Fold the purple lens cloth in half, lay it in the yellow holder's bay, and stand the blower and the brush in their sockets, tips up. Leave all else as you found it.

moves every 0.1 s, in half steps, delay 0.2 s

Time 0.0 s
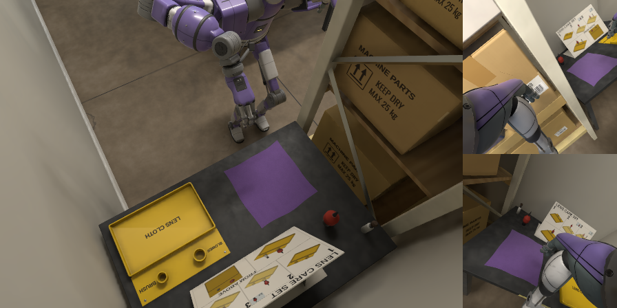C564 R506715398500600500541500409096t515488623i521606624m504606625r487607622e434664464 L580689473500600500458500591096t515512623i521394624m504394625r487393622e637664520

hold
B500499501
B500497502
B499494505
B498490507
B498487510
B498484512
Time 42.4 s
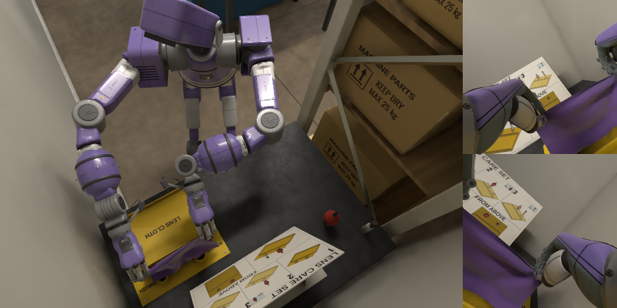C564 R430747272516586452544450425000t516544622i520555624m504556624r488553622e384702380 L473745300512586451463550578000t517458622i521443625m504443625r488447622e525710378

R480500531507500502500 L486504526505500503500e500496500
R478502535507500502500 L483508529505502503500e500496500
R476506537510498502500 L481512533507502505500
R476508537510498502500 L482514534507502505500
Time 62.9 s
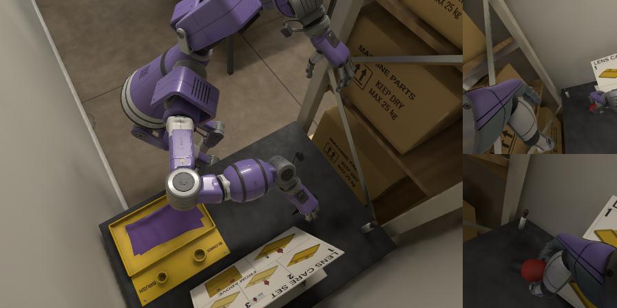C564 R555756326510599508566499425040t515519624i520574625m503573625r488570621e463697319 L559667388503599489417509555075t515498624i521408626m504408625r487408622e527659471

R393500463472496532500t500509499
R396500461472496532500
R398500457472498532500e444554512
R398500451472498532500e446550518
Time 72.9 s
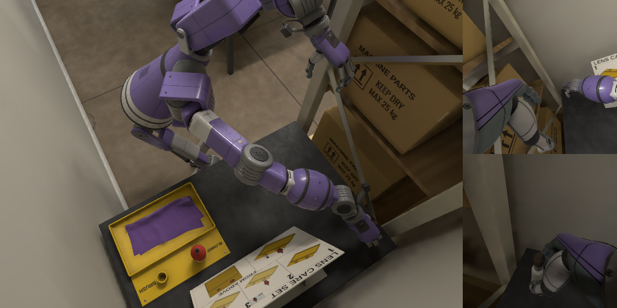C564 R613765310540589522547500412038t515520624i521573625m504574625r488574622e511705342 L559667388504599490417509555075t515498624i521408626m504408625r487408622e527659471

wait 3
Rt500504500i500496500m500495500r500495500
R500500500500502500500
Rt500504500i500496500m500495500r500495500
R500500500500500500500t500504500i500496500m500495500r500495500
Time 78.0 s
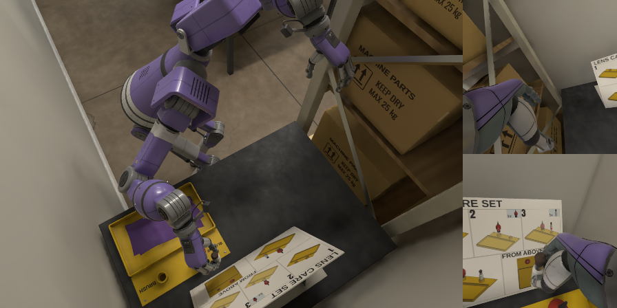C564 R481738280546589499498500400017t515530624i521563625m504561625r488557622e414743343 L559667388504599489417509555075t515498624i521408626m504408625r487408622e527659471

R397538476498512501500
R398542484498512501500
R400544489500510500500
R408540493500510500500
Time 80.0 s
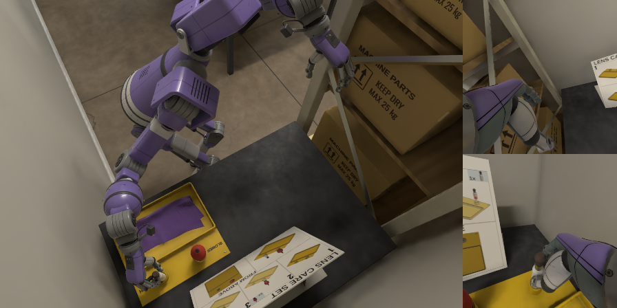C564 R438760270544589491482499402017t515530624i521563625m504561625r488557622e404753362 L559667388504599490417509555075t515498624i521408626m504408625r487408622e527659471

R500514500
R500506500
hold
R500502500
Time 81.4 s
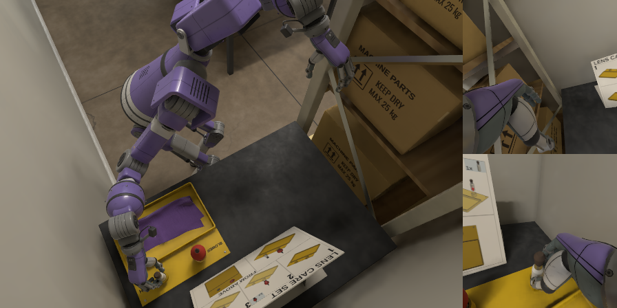C564 R438764270544589491482499402023t516527624i521566625m504564625r488560622e405755364 L559667388504599490417509555075t515498624i521408626m504408625r487408622e527659471

R484468503t499483500i500518500m500517500r500523500
R478456506t500484500i500516500m500517500r500516500
R474446504r500513500
R474442507
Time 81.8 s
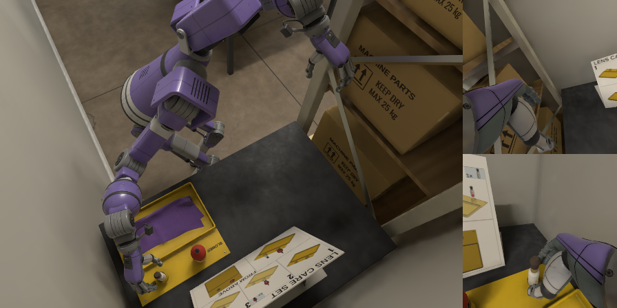C564 R435759271544589491482499402059t515510624i521584626m504583625r488583622e404753363 L559667388504599489417509555075t515498624i521408626m504408625r487408622e527659471

R478434509t500498500
R485420510i500501500
R489406512
R495404515
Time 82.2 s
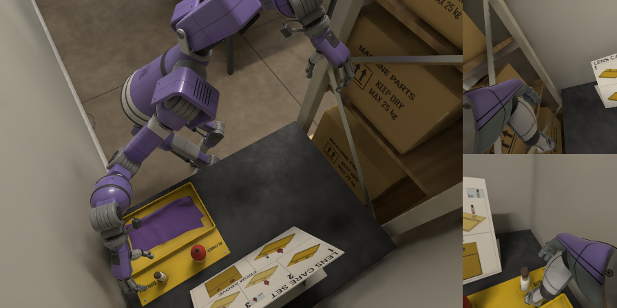C564 R430745272544589491482499402075t515502624i521591626m504592625r488592622e400747361 L559667388504599490417509555075t515498624i521408626m504408625r487408622e527659471

R498422513
R499446508
R500474503
R500492500
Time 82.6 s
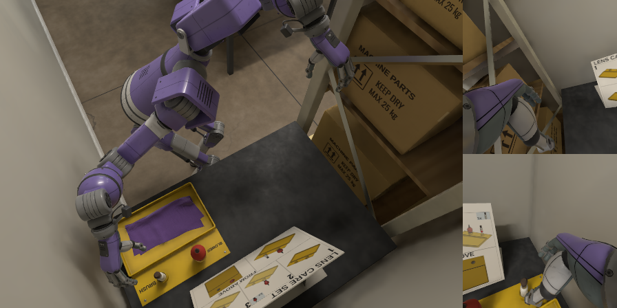C564 R429727275544589491481499402075t515501624i521592626m504592625r488592622e397738356 L559667388504599489417509555075t515498624i521408626m504408625r487408622e527659471

R500500500
hold
R501502502
R505504512497492500500
R511508525496482501500
R521516548491468505500
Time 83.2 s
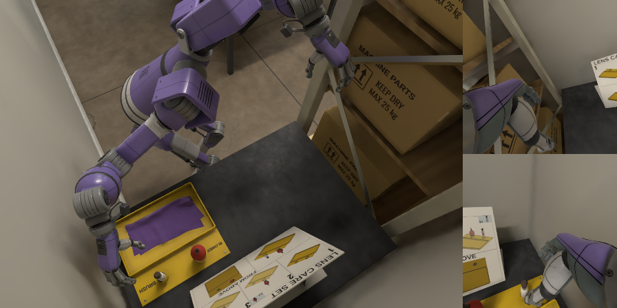C564 R429725275544589491482499402075t515501624i521592626m504592625r488592622e397736355 L559667388504599489417509555075t515498624i521408626m504408625r487408622e527659471

R528522566488458508500
R535526579487448509500
R537526582485444508500
R537528582485444508500
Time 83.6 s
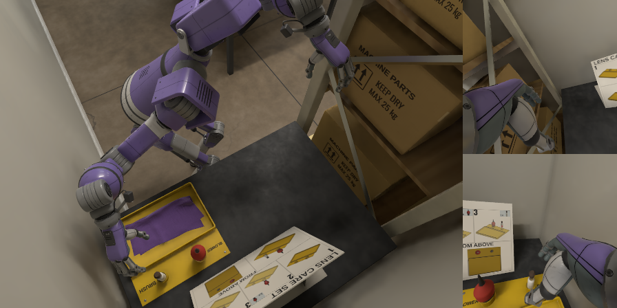C564 R433729285543590494502493400075t515501624i521592626m504592625r488593622e396741361 L559667388504599490417509555075t515498624i521408626m504408625r487408622e527659471

R540530579487444506500
R552536571486444505500
R563542559486444502500
R574548547486446499500e536546511
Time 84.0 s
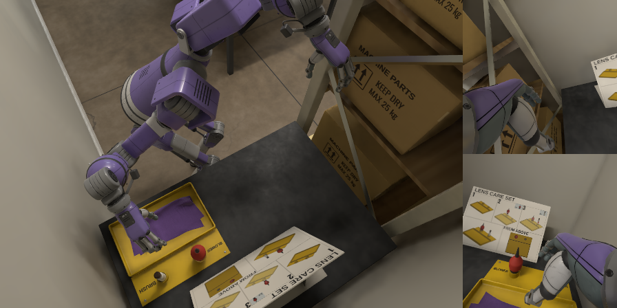C564 R441734302538592500542483411075t515501624i521592626m504592625r488593622e397749370 L559667388504599490417509555075t515498624i521408626m504408625r487408622e527659471

R581554541485446498500e544546504
R586556537483446496500
R586556534485446495500
R580556531486450496500
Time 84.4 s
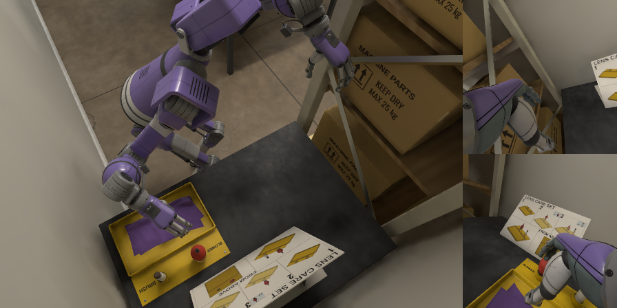C564 R456744313537593505573474436075t515501624i521592626m504592625r488593622e404759373 L559667388504599490417509555075t515498624i521408626m504408625r487408622e527659471

R572556527488458495500
R551554516492472497500
R534552508496484498500
R520548501497492500500
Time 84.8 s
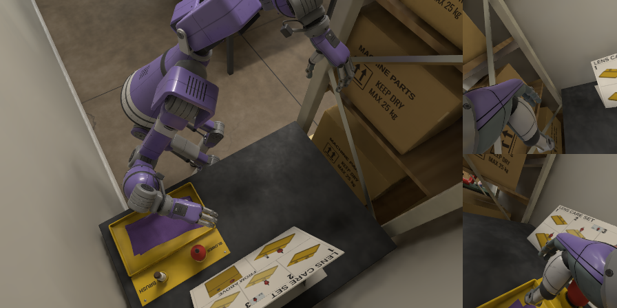C564 R473756320537592508589467469075t515501624i521592626m504592625r488593622e412766374 L559667388504599490417509555075t515498624i521408626m504408625r487408622e527659471

R510538499e516516518
R503528500
R500520500
R500514500
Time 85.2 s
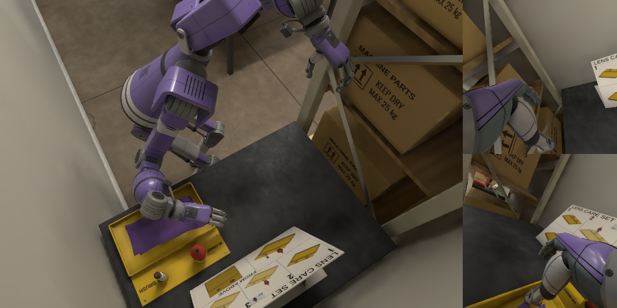C564 R478766320537592509591465477075t515501624i521592626m504592625r488593622e415769377 L559667388504599490417509555075t515498624i521408626m504408625r487408622e527659471

R500508500
hold
hold
R500504497
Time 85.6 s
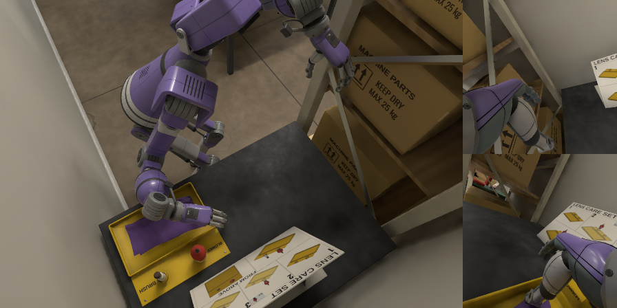C564 R478769321537593509591466477075t515502624i521592626m504592625r488593622e416770378 L559667388504599489417509555075t515498624i521408626m504408625r487408622e527659471

R500504494
R502504490
R504502486
R504502483t498500500
R504502483t497500500
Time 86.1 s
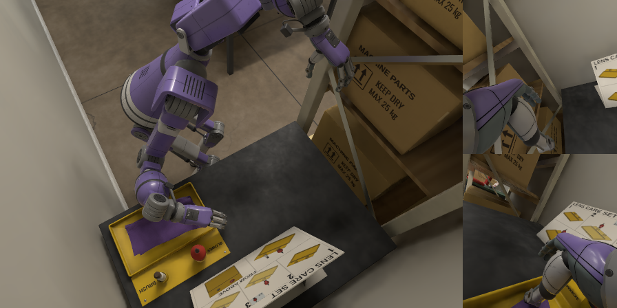C564 R479769319537593509591466477075t517502624i521592626m504592625r488593622e416770377 L559667388504599489417509555075t515498624i521408626m504408625r487408622e527659471

R502502485
R502502485
R502502487t497499500
R502502490
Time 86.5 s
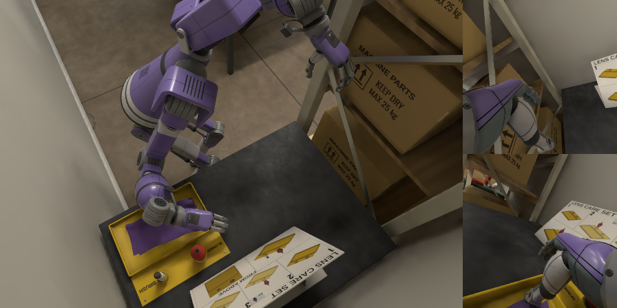C564 R479769316537593509591466477074t516503625i521592626m504592625r488593622e417769374 L559667388504599489417509555075t515498624i521408626m504408625r487408622e527659471

R500502494
Rt497498500
Rt497498499
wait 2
R499496498
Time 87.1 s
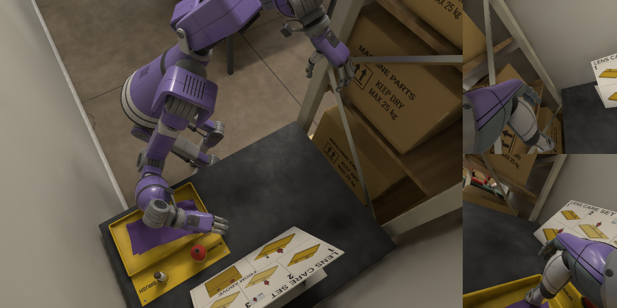C564 R480769315537593509591466477074t515503625i521592626m504592625r488593622e417769373 L559667388504599489417509555075t515498624i521408626m504408625r487408622e527659471

R500486500t499498500
R501470502
R505456506501500502500t502500501
R513440518501500504500
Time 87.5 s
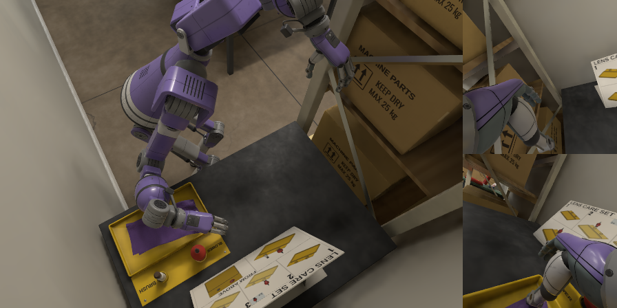C564 R480768315537593509591466477076t513501624i521592626m504592625r488593622e417769372 L559667388504599490417509555075t515498624i521408626m504408625r487408622e527659471

R521428530502500506500t502501500e497480463
R529418539502500509500e497474452
R533414543504500510500e498464440
R534412547504500510500e503454431
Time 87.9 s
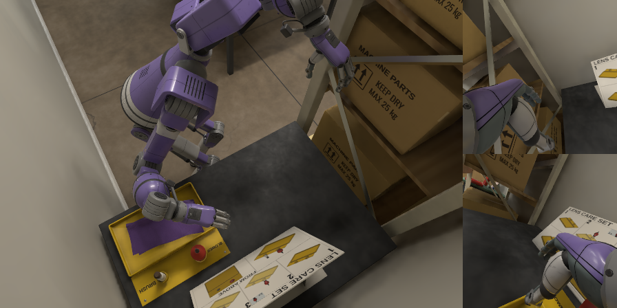C564 R482756318534593509592468477076t515501625i521592626m504592625r488593622e415765366 L559667388504599490417509555075t515498624i521408626m504408625r487408622e527659471

R534414547504500510500
R533416546504500510500
R531422542504500510500
R523442533
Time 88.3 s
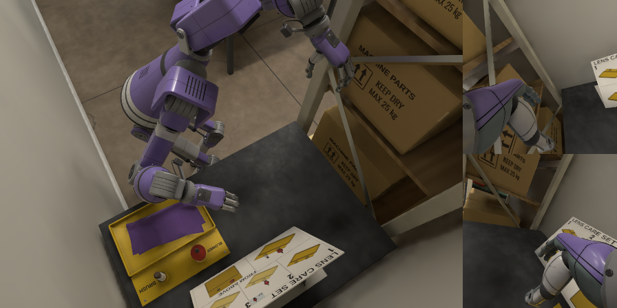C564 R488738328527596511594476476075t515502624i521592626m504592625r488593622e416756352 L559667388504599490417509555075t515498624i521408626m504408625r487408622e527659471

R516460521501500504500
R506482510
R503494503
hold
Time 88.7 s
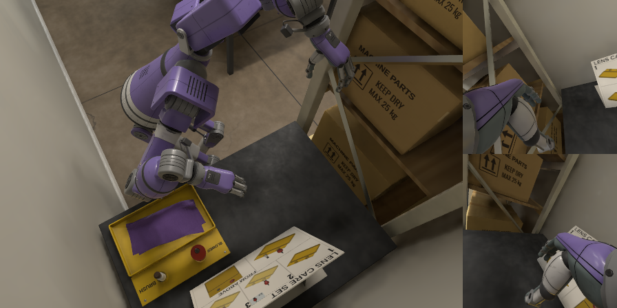C564 R493725335521597512595482475075t515501624i521592626m504592625r488593622e419744340 L559667388504599490417509555075t515498624i521408626m504408625r487408622e527659471

hold
hold
hold
hold
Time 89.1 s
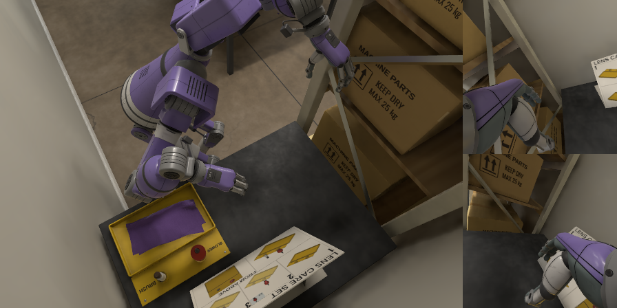C564 R494724335521597512595482475075t515501624i521592626m504592625r488593622e419743339 L559667388504599490417509555075t515498624i521408626m504408625r487408622e527659471

hold
hold
hold
hold
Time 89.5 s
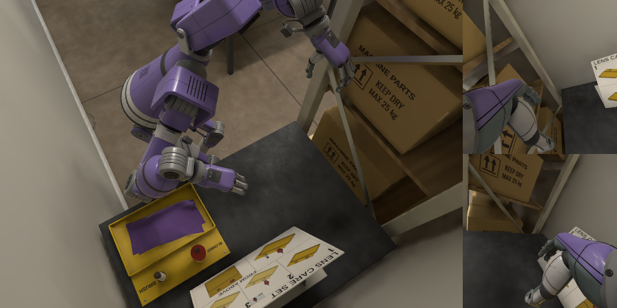C564 R494724335521597512595482475075t515501624i521592626m504592625r488593622e419743339 L559667388504599489417509555075t515498624i521408626m504408625r487408622e527659471

done
